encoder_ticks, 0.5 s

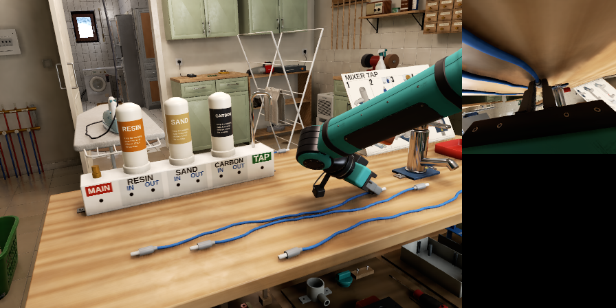R joints -30 2 118 -50 82 122, 595 116 17, 21 -75 -62, 96 27 0, 13. Base. Camera -196 543 398, 95 -8 -30, -10 -99 -6
1704,2068,3393,1478,2979,3441,13,0,0,2048

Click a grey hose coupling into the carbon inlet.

1668,2040,3350,1476,2995,3359,0,0,0,2048
